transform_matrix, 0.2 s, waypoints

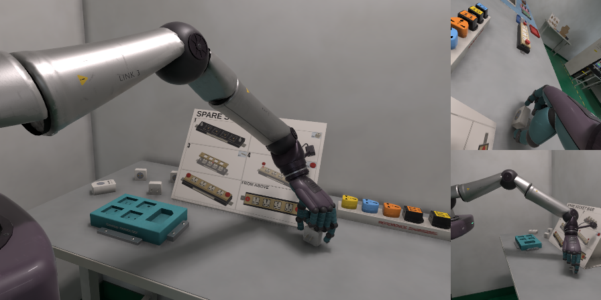R 694 -144 33, 0 0 -100, -13 -99 0, 36, tips 15 12 125, 15 82 126, 6 44 74, -10 40 66, -21 39 59. Base. Camera 45 -360 412, 76 59 -28, 62 -78 5
matrix: 0.991 -0.135 -0.002 0.694 -0.135 -0.991 0.004 -0.144 -0.003 -0.004 -1.000 0.033; gripper: 0.036; thumb: 0.015 0.012 0.125; index: 0.015 0.082 0.126; middle: 0.006 0.044 0.074; ring: -0.010 0.040 0.066; little: -0.021 0.039 0.059
base: 0.000 0.000 0.000

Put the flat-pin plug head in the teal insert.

matrix: 0.991 -0.134 -0.001 0.694 -0.134 -0.991 0.004 -0.143 -0.002 -0.004 -1.000 0.030; middle: 0.006 0.044 0.075; ring: -0.010 0.040 0.067
